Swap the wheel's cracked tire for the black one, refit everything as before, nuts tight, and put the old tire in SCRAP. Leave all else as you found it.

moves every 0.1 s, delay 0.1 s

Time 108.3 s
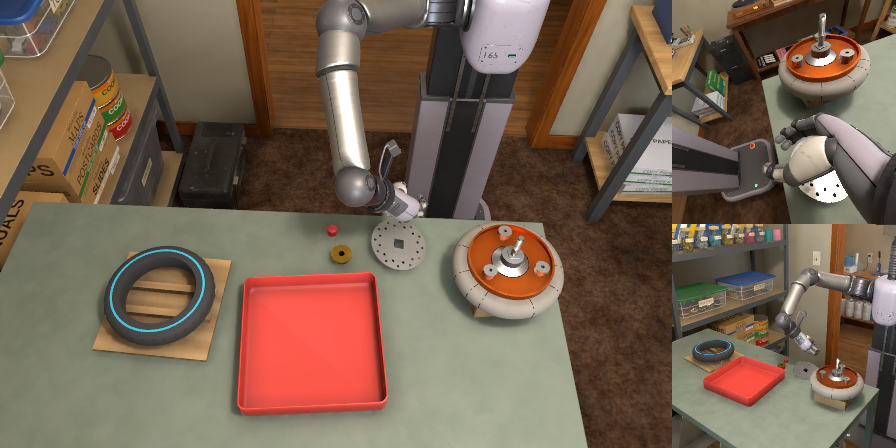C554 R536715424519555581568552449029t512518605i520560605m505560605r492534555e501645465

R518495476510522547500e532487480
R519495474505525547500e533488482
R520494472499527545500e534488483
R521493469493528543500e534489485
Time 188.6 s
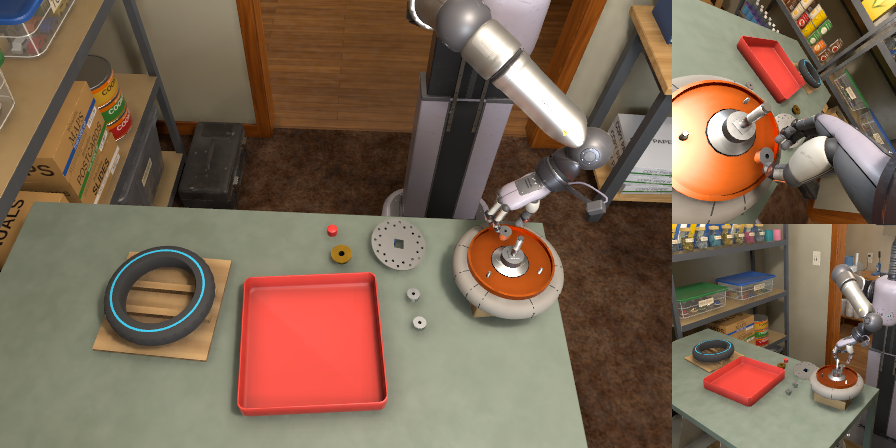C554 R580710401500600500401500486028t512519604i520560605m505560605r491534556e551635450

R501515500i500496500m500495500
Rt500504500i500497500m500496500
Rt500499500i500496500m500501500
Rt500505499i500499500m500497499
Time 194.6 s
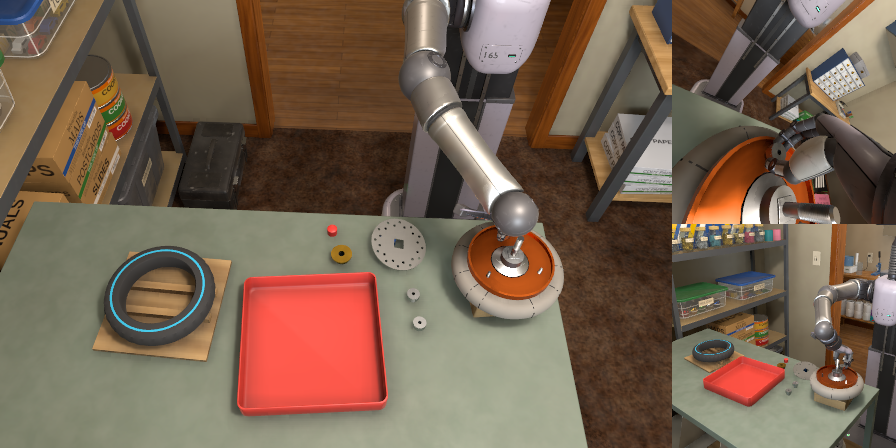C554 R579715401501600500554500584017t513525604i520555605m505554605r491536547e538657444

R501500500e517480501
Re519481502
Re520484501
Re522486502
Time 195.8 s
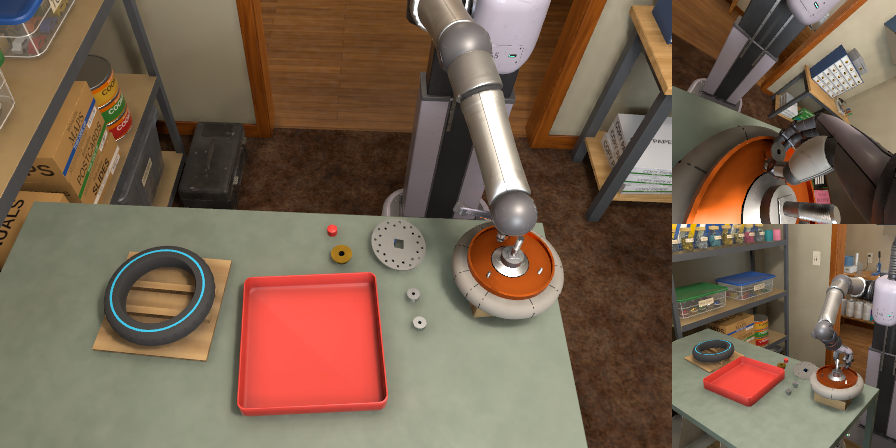C554 R580715401500600500561500579022t514522604i520557605m505556605r491536547e552644446

R500498502500574500500e474450525
R500498503500576500500t500498500r500500501
R500498502500576500500t499498500r500499504
R500499502500574500500e492462527
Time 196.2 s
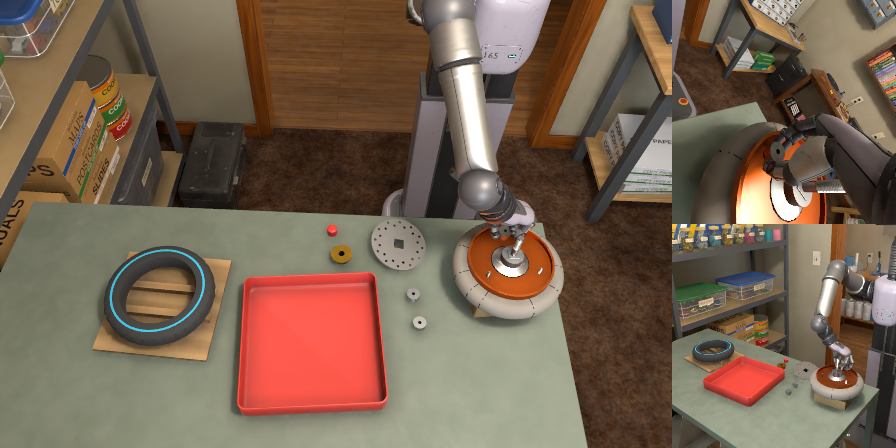C554 R580715401500600500599500515026t514520604i520559605m505559605r491536547e544629453

R500500502500569500500
R499500503500562500500
R499500502500556501500
R499500502501553501500
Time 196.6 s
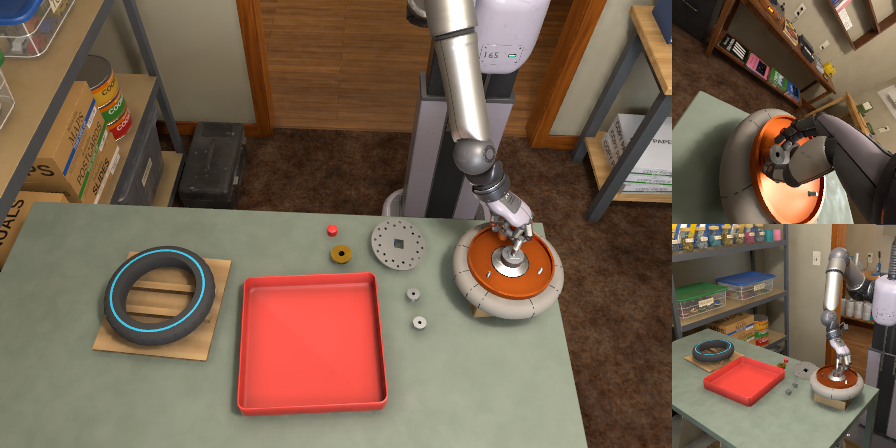C554 R580715401501600500581499442028t513519604i520559605m505559605r491535551e541619460

R500500501501556501500
R500500501500563500500r500499501e500503498
R499500500500570501500
R499500499500574501500t501499500m499503500
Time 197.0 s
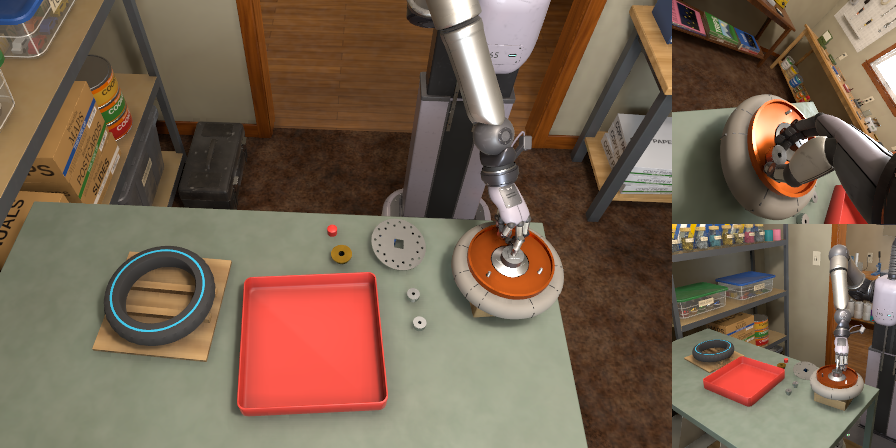C554 R580715401501600500533500406025t512520604i520559605m506557605r491535551e540617462

R500500499500575501500m499504500
R502500501500576501500t501500500m500502500
R502500502500576501500e536525482
R501500502500576501500m500499500r500500501
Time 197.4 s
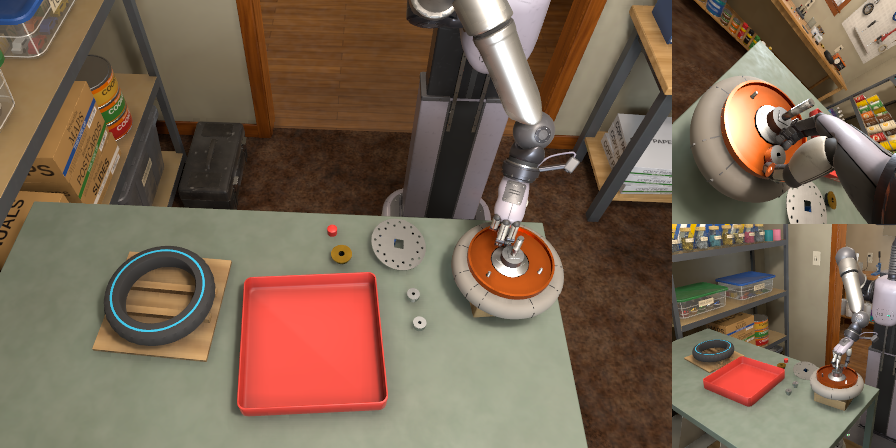C554 R580715400501600500454500411028t513519604i520559605m505560605r491534552e551619460

R500500502501576500500t500504500i500496500m500495500r500500503
R501500502501576500500
R502500503501564500500t499504500i500496500m500495500
R502500503501543501500t500504500i500497500m500496500
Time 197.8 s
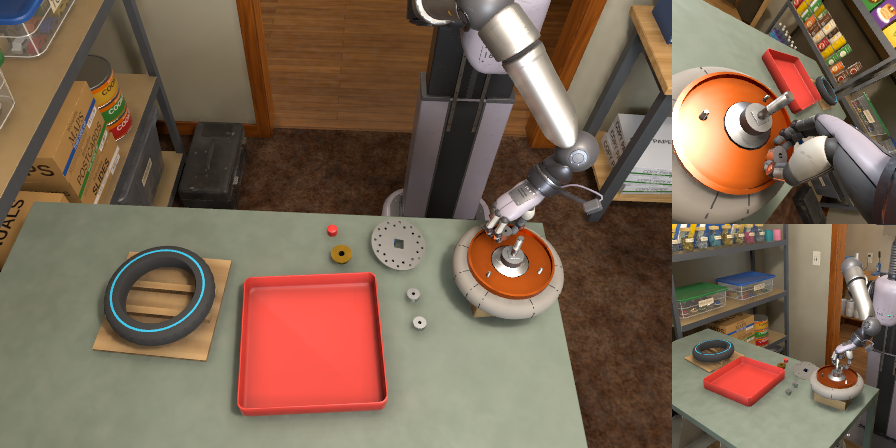C554 R580715400501600499403501475022t513521604i520556605m505557605r491534554e560629453

R501500503500511501500t500504500m500500499
R501499502500475500500t501505498i499498499m500496498
R500499502500448500500t501512496i499494498m500492497r500500498e487469514
R500499502500432500500t501515495i499493498m500490497
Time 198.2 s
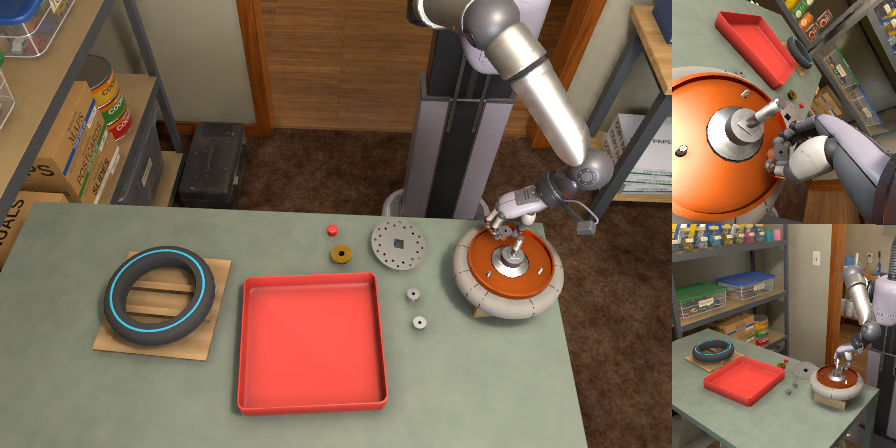C554 R580716401500600500400500501019t513524604i520555605m505557605r491534555e562634451

R500498502500426500500t500512497m500492498r500500498
R500498502500424500500t500514495m500493497r500500498
R500499502500423500500t500517495i499494498m500492497r500500498
R500499502500423500500t501518494i499494498r500500498e456480515
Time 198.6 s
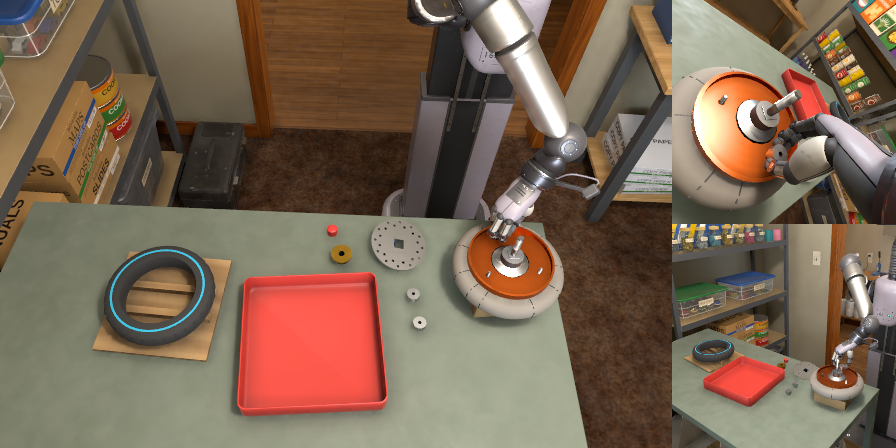C554 R580715401500600500426500432018t513524604i520553605m505555605r491534552e555623457

R500499502500423500500r500500498
R499499501500424500500r500501498
R499499501500427500500
R499499500499433500500t499518494r500501498
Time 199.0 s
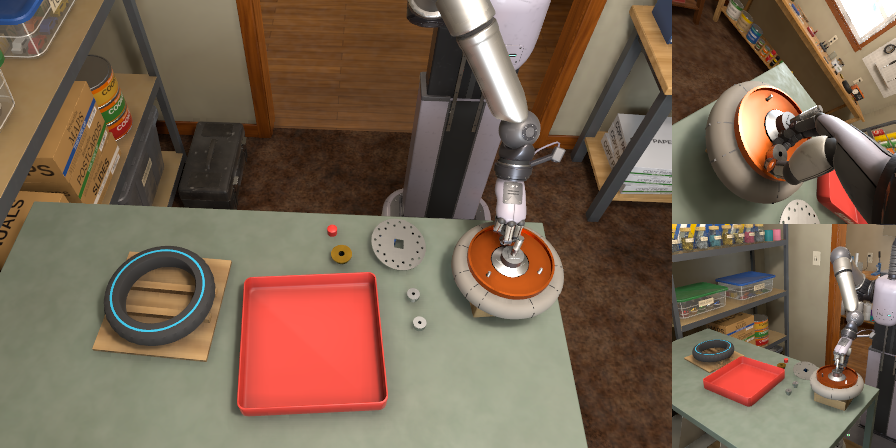C554 R580716401500600501501501400017t514524604i520553605m506555605r491534550e541618461

R500499500499440500500
R500498499499446500500
R500498499499446500500r500501499
R500498498500441500500
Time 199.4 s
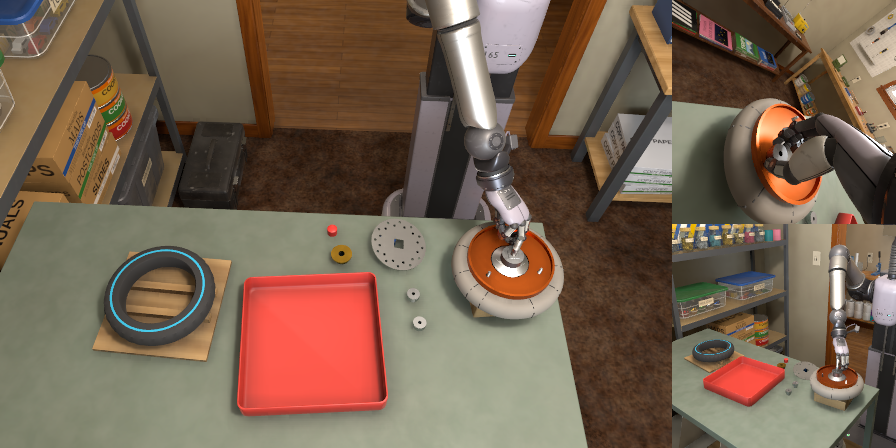C554 R580715402500600500565500424017t514524604i520553605m506555605r491535548e541617462

R499499498500434500500e509525479
R500499498500429500500
R500499498500426501500
R500499498500425501500
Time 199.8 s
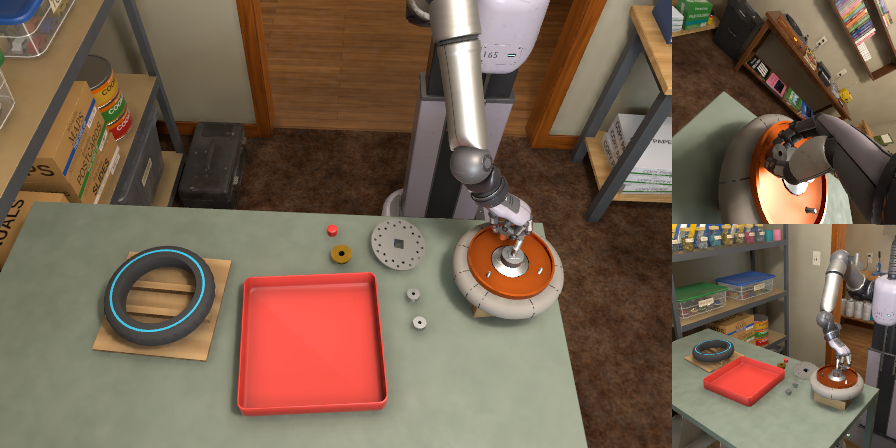C554 R580715402501600500598499481017t514524604i520553605m506555605r491536547e545623457

R501499498500424501500e522551473
R501499498500424500500
R502499498500436500500t499509498i499496499m500496499
R502499498500456500500t500499500i500499500m500499500
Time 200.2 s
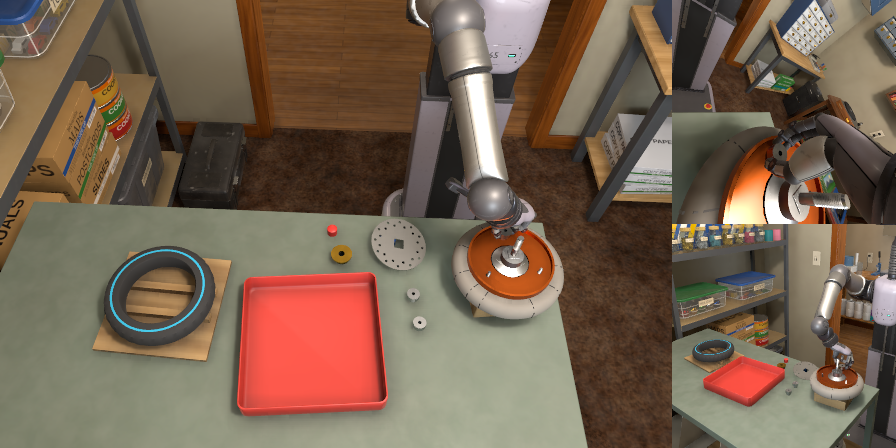C554 R579715401500600500580500560017t514525604i520554605m506555605r491536547e550637448

Rt500498500i500501500m500501500
R502499499499490500500t500497500i500502500m500502500
Rt499497500i500502500m500503500
hold
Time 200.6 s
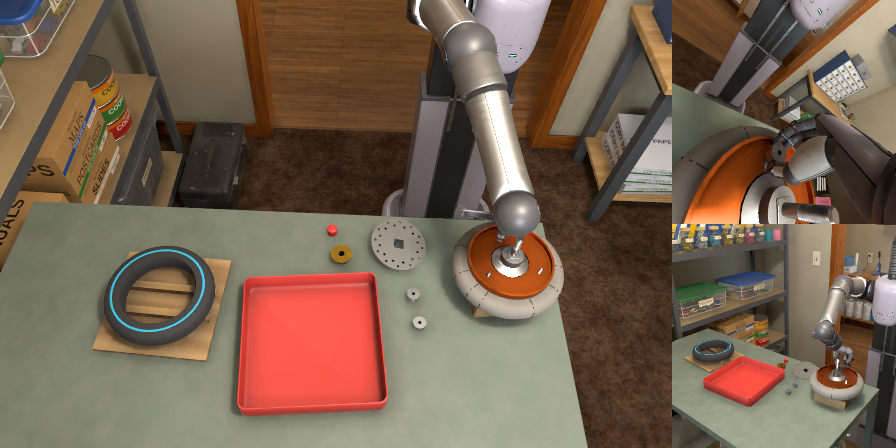C554 R579715401500600500552500585022t514522604i521556605m506557606r491536547e555645446

hold
Ri499501499m500500499
hold
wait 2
R501499502i501499501
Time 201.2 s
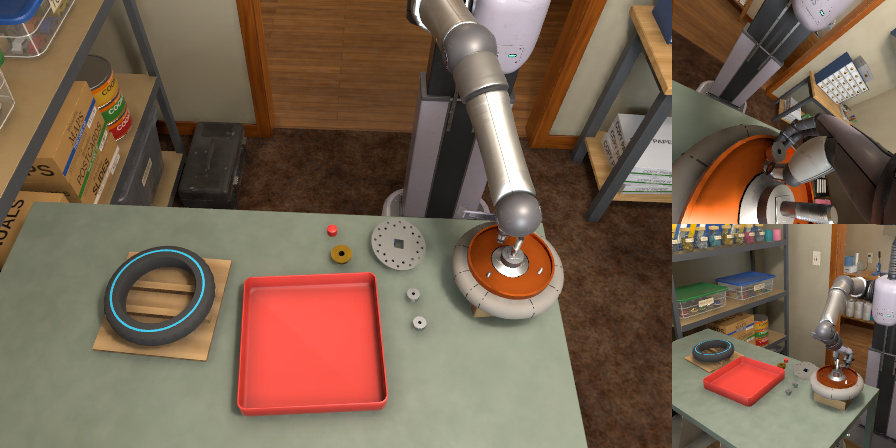C554 R580715401500600500551500586026t514520604i520558604m506559605r491536547e555646446

hold
Rr500499501
Ri500501500r500499504
Rt499499500i499502500m500501500r500499504
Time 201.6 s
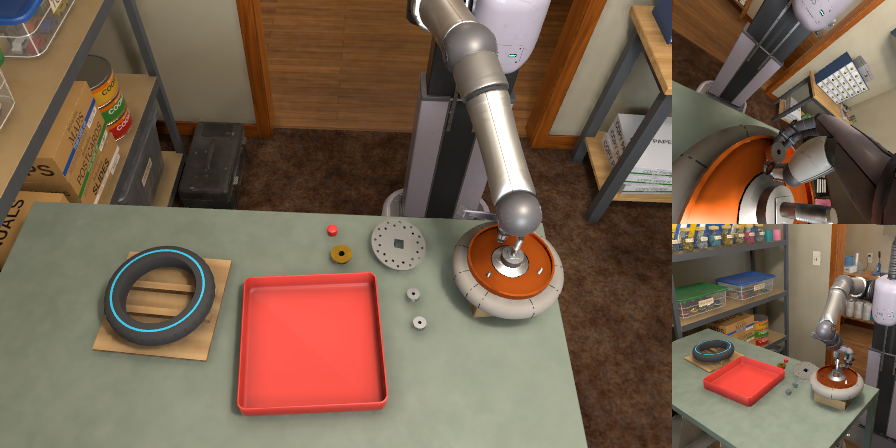C554 R580715401500600500551500586025t514520604i521557605m506559605r491535548e555645446

Rr500499505
hold
R500499501500504500500
R500499501500523500500
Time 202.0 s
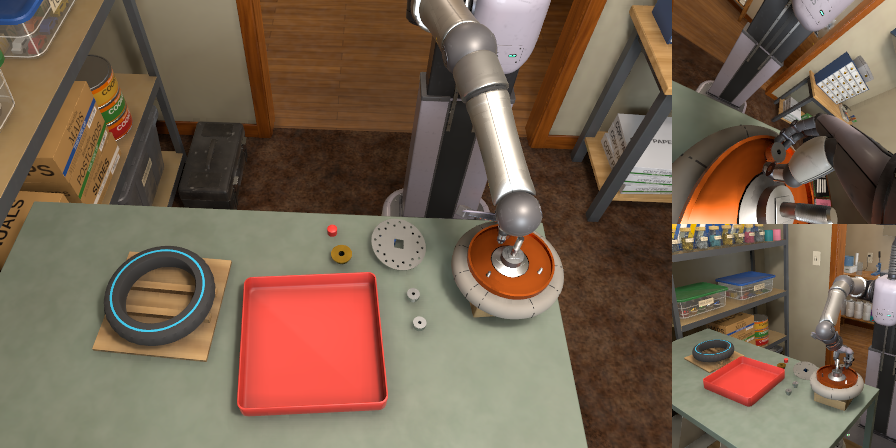C554 R580715401500600500551500586027t513519604i520558605m506560605r491534553e555645446

R500499501500546500500e481468510
R500499502500564500500
R500498502500572499500r500500501
R500498502500575499500e480451526
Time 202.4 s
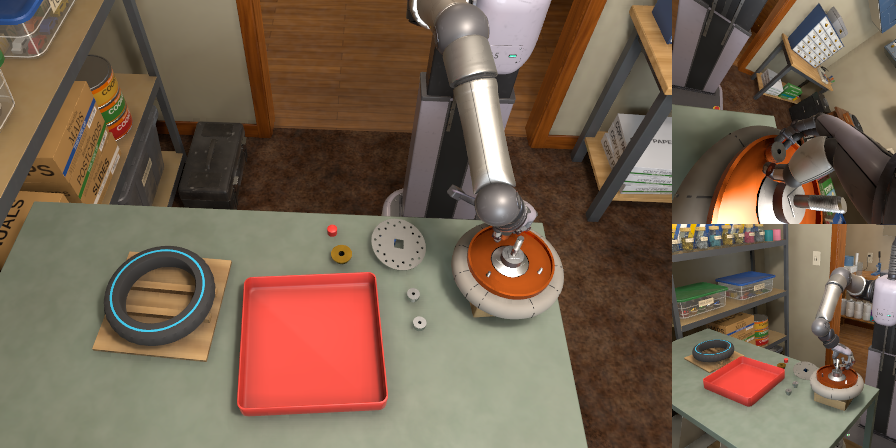C554 R580715401500600500585500553028t513519604i520559605m506560605r491534554e550638448

R500498502500576499500r500500501
R500499502501576500500
R500499502501576500500
R500500501500576500500
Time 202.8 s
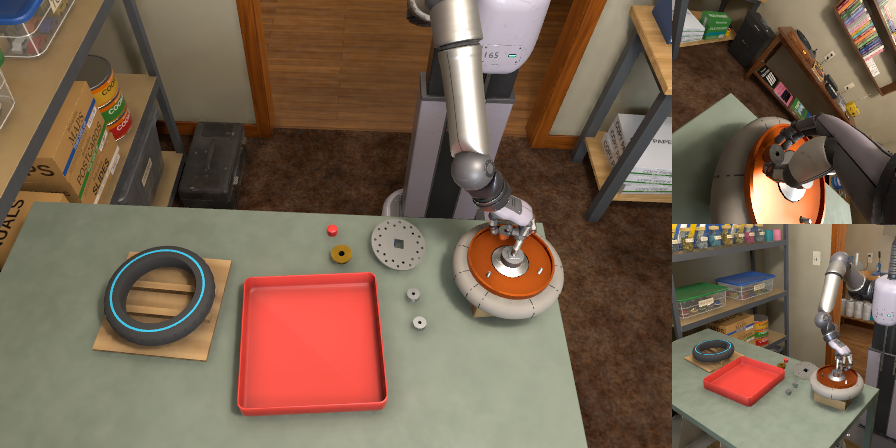C554 R580715401501600500596499474028t513519604i520559605m506560605r491534555e544623456

R499501502500576501500
R499501503501576501500
R498500503501576501500
R499499502501576501500
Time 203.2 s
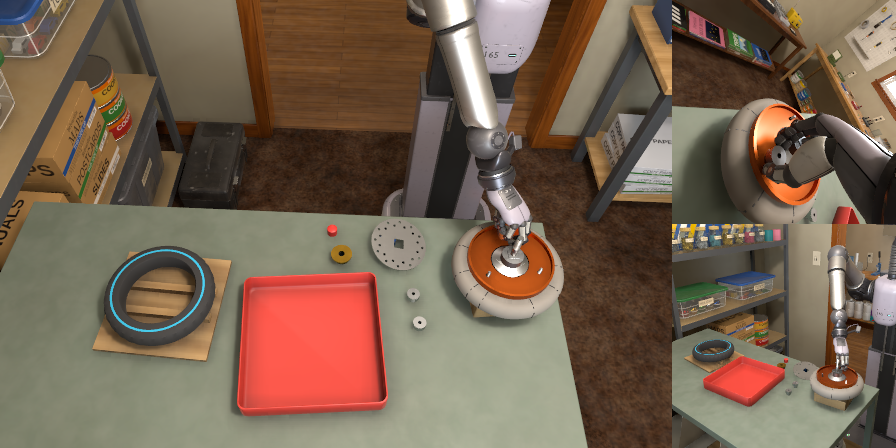C554 R581715401501600500546500411027t511520604i520559605m506559605r491534555e539617462

R498499500500577501500m499502501
R499500499500577501500
R501500500500576501500r500500501
R501499502500576501500
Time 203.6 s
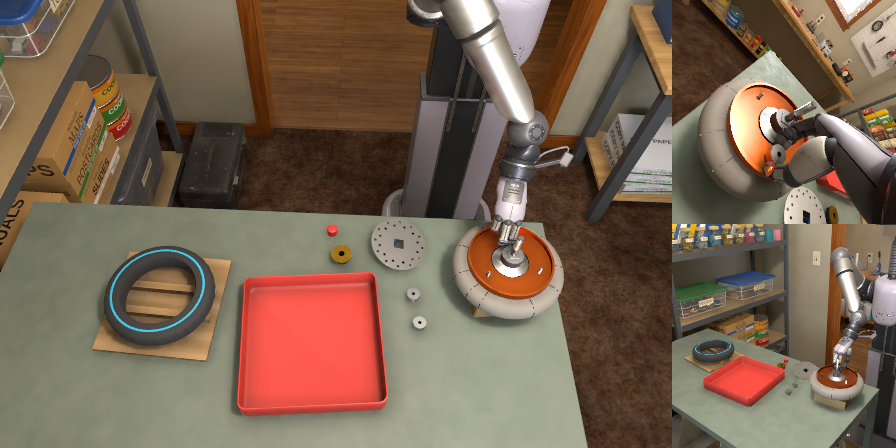C554 R580715401501600500465501406028t512519604i520559605m505560605r491534555e544619460

R501499502500576501500t500503500i500496500m500496500e544526485
R501500502500576501500t500504500i500495500m500495500
R502500502501572501500i500495500m500495500
R502500503501554500500t501500500i500500499m500499500
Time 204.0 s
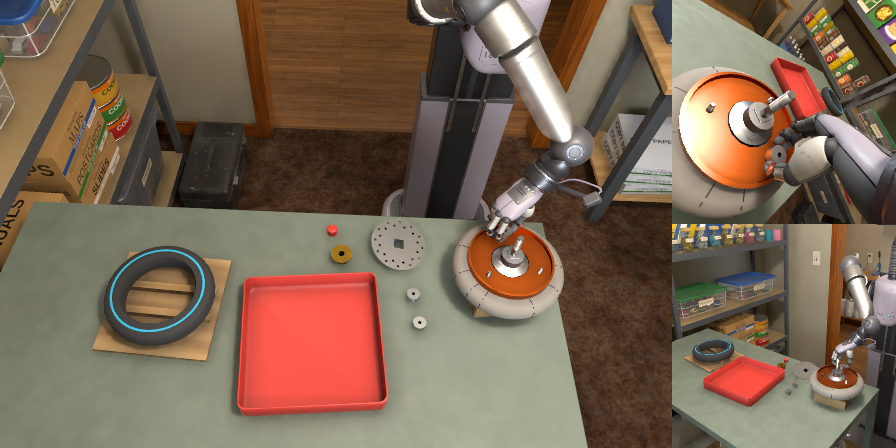C554 R580715401500600499407500463022t512521604i520555605m505556605r491534556e557626455

R502500503501529500500t501505499i500499499m500497499r500500499
R501499503500492500500t501512497i499495498m500494497r500500497
R500499503500461500500t502518495i499491498m499490496
R500498503500438500500t501516495e480466517
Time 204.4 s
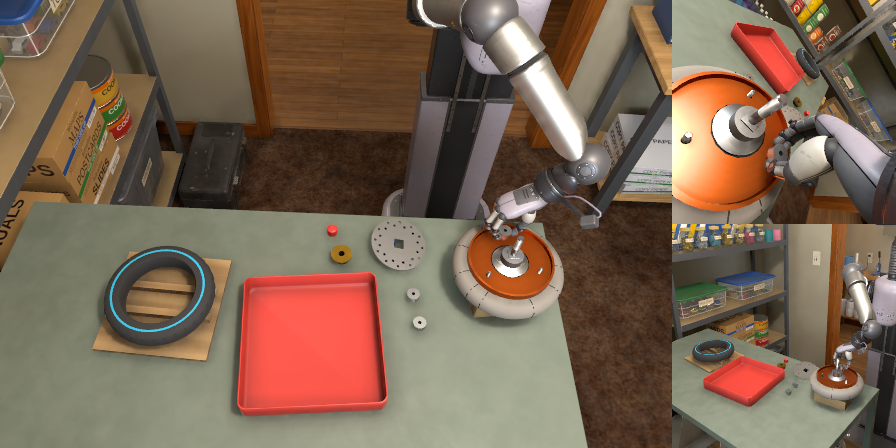C554 R580715401500600500401500490018t513525604i520555604m505556605r491534554e562633452

R500498502500428500500t500516495i499491498m500490497r500500498
R500498502500423500500r500500498
R500498502500422500500t499517494r500500498
R500499503500421500500r500500498
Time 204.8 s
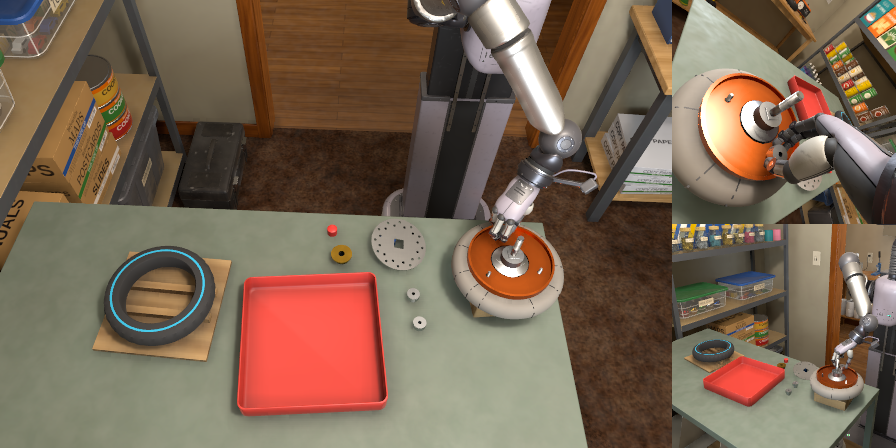C554 R580715401500600500433500425016t515524604i520552605m505554605r491534551e554623457

R500499503500422500500
R500499503500422500500i499494498m499492497r500501498
R499499502500422500500
R499499501499422500500e508490508
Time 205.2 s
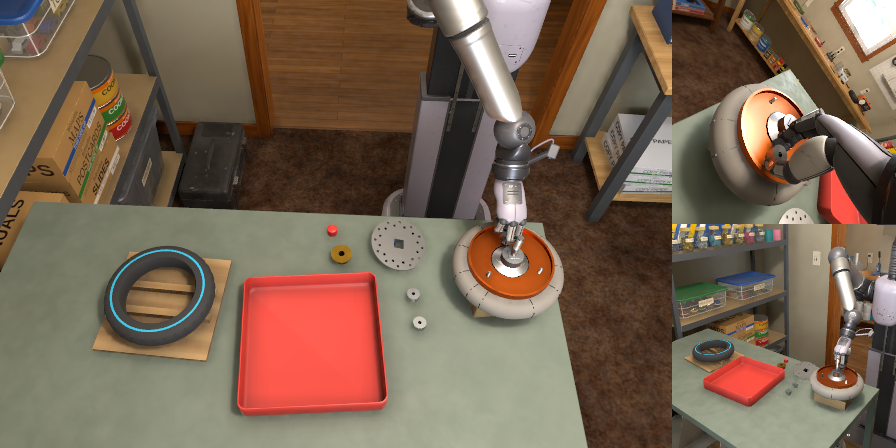C554 R580715401501600501510501401016t515524604i520552605m505554605r491535549e540619461

R500498500498423500500t498518494r500501498e527494501
R500498500498423500500
R499498500499423501500e519517483
R498499500500422501500t496519494m501495498
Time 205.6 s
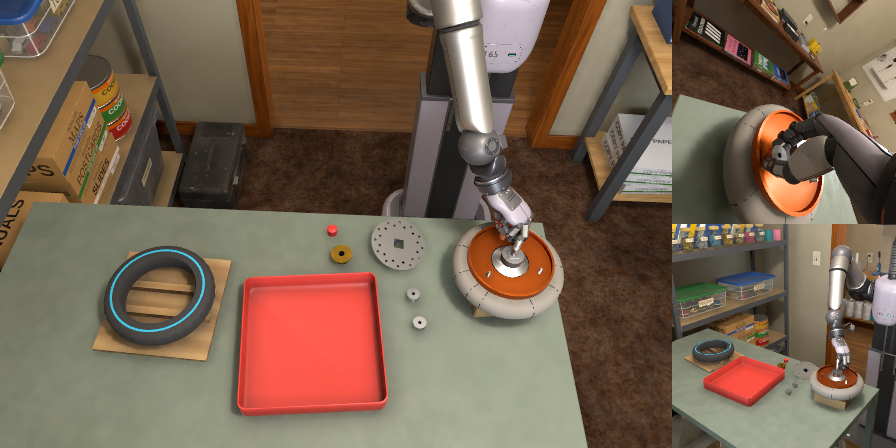C554 R580715401501600499580499440016t515523604i520551604m504553605r491536547e543617461

R498499500500422501500
R499499499500422501500e512543472
R499499499500422501500
R500499499500422501500
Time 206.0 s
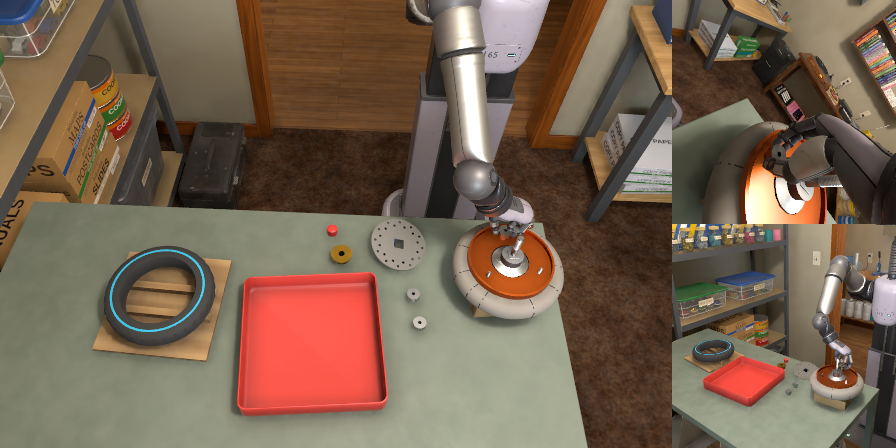C554 R580715401501600499598499518017t515524604i520552605m506554605r491536547e546627454

R501499499500425501500t496515495i499495499m500495498
R501499499501442500500t498505498i499498499m500498499
R501499499501466500500t500499500i500500499m500500499
R501499500501503500500t500497501i500501500m500501500
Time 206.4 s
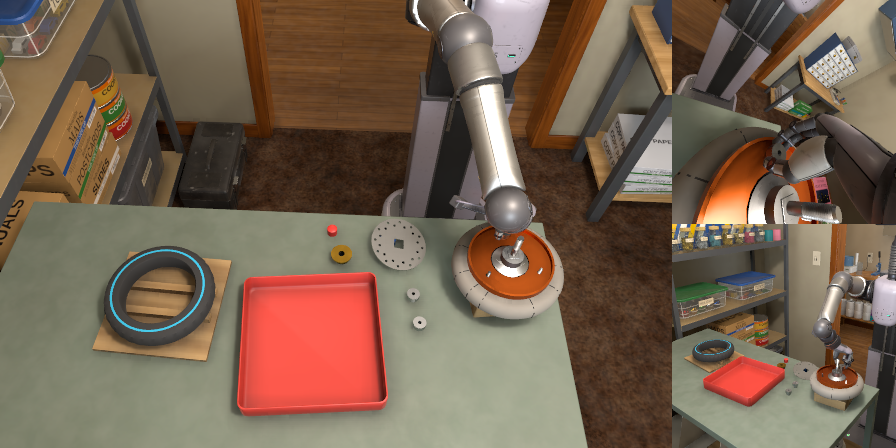C554 R579715401500600500560500580018t516524604i521554605m506555606r491536547e553642447

R501499501500535500500t499496500i500502500m500502500e487474508
R500499501500559500500t499496500i499502500m500503500
R499499502500570500500m500503500
R498498502500575500500t499499500i500501500m500503500r500500501e481450526
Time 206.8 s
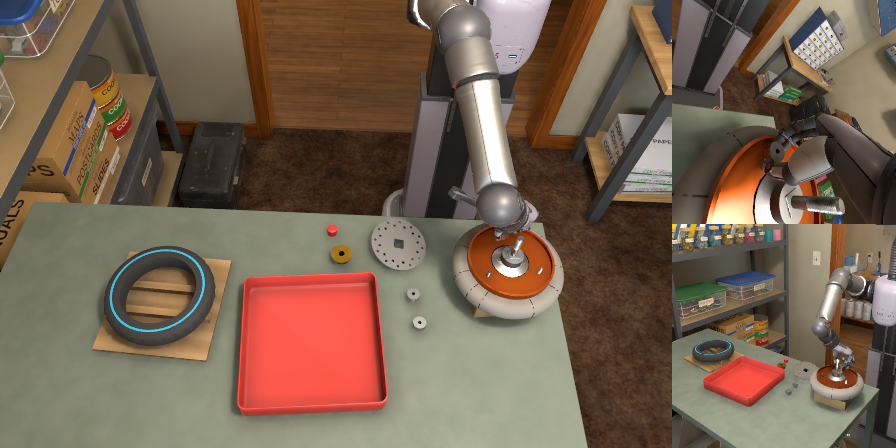C554 R580715401500600500584500555025t516519604i520557605m506558605r491536547e551638448

R499498503500576500500t498500500i500501500r500499503
R499498502500576500500t498500500i500502500r500498505
R500499502500576500500t498500500r500498505
R500499501500575500500m499500500r500499504
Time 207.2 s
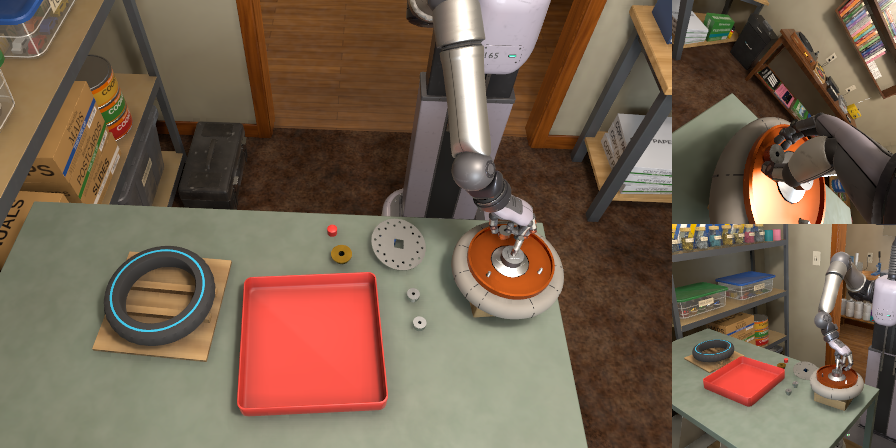C554 R580715401501600499597499476028t514518604i520558605m506560605r491534551e546623456

R499501502501574500500t499501500
R498501503501573501500
R499500503502573501500
R498499502501573501500
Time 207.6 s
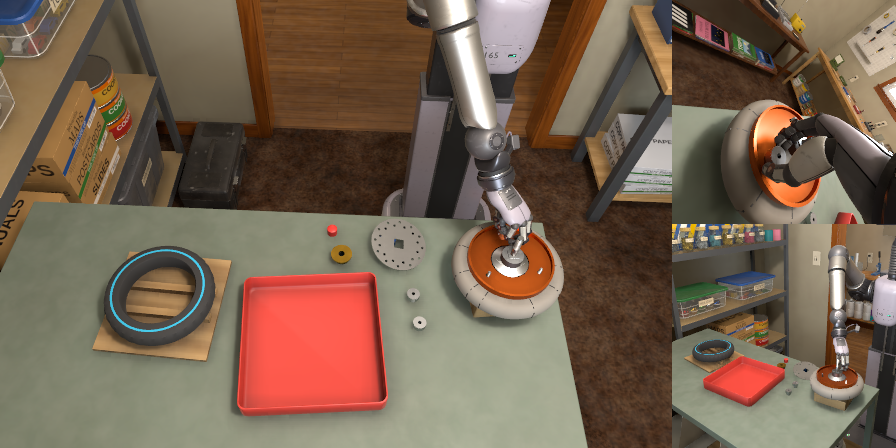C554 R581715401501600500549499413027t511519604i520559605m505559605r491534554e539617462

R498499500500575501500
R499500499499576501500
R501499500499576501500r500500501
R501499502500576501500
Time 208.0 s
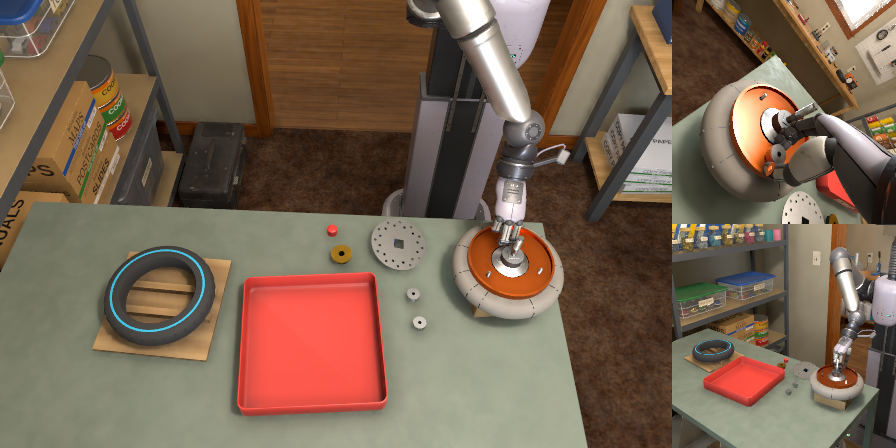C554 R580715401501600500470501404027t513519604i520559605m505560605r491534554e542619460

R501499502500576501500t500502500m500498500r500500502
R501500502501576501500t500505500i500496500m500495500
R502500502501575500500m500495500
R502500503501560500500t500499500m500495500
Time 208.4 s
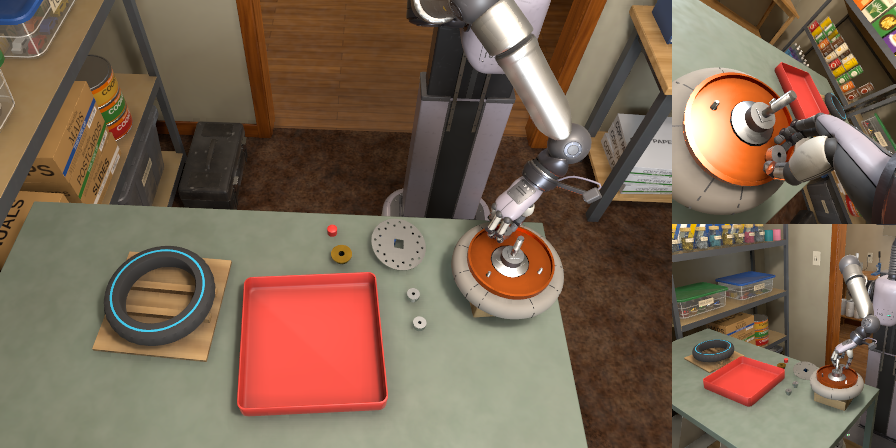C554 R580715401500600499409500458023t512521605i520557605m505557605r491534556e556626455

R501500502501539500500t500501500m500499500
R501500502501520500500t501508498i499498500m500495498r500500499
Rt502516495i499494498m500491496r500500497
Rt502516495
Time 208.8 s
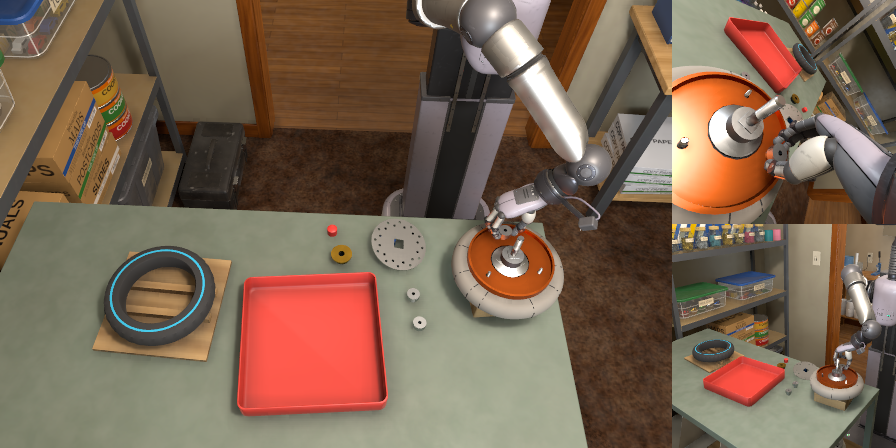C554 R580715401501600500400501501019t513524604i520555605m505556606r491534555e561634451

Rt501511497m500492497
Rr500500498
Rt501511497r500500498
R501498501499499500500t501512496r500500498
R501498501499483500500t501513496r500500498
R500498501499461500500m499491497r500501498e491475511
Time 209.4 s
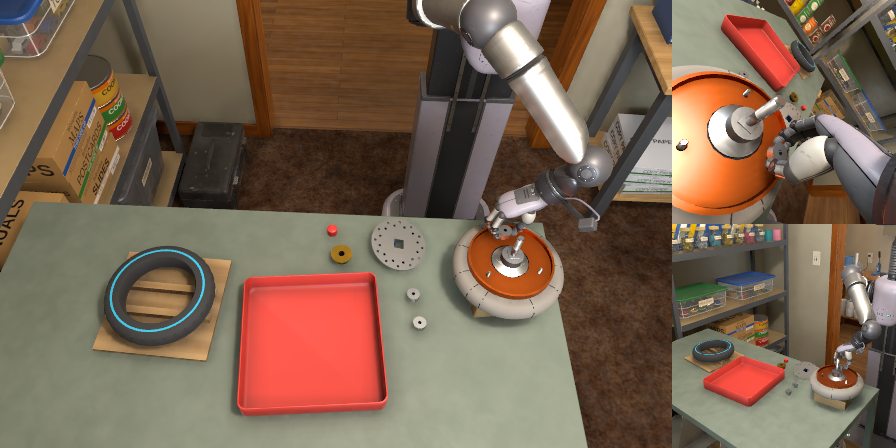C554 R580715401501600500400501502018t513525604i520555605m505556605r491534551e561634451

R500498502500441500500i499494499r500501498
R500498502500430501500r500501498
R500499502500425501500t501515495i499494498r500501498
R500499501500424500500t501517494i499493498m500491496
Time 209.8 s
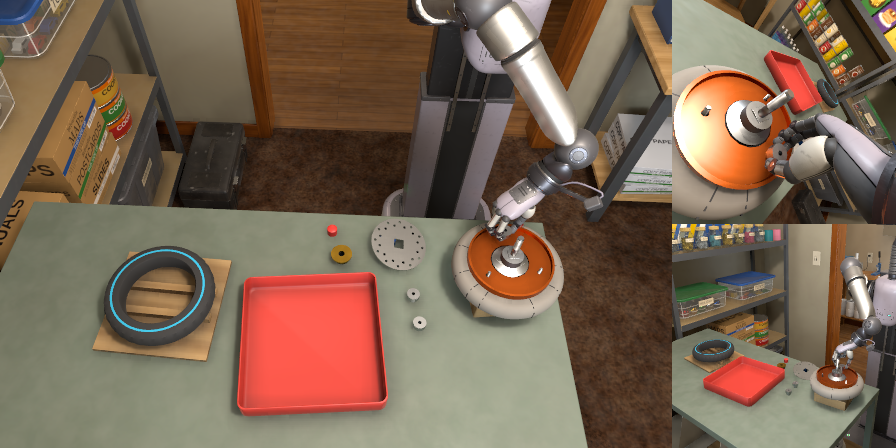C554 R580715401500600500412500453017t513525604i520554605m504555605r491535549e557626455

R500499501500424500500r500501499
R500499501500424500500t500518494
R500499501500424500500m501492497
R500499501500424500500
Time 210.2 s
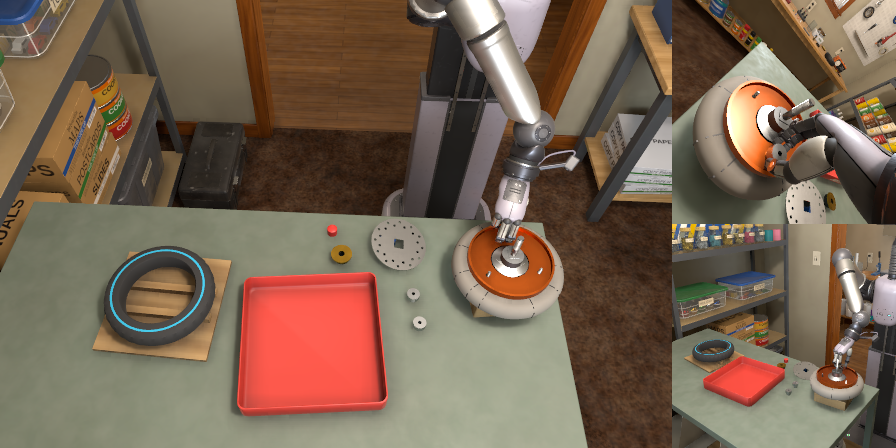C554 R580715401500600500475500403017t513524604i520554605m504554605r491536547e543619459

R500499500499426500500
R501498500499429499500e527490505
R501498499498430499500
R501498500500429500500e524512487
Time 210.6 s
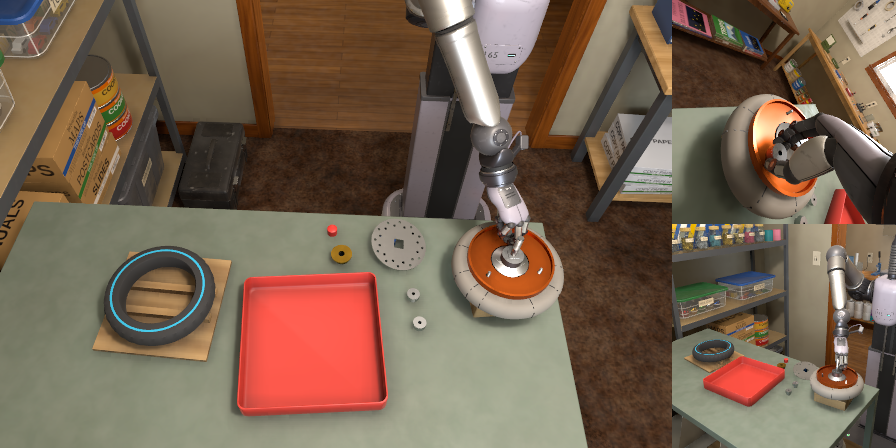C554 R580715401500600500553500415017t513524604i520553605m505554605r491536547e539617462

R500499499501427501500
R500499499501425501500e513532475
R500499499500424501500
R501499499500424501500
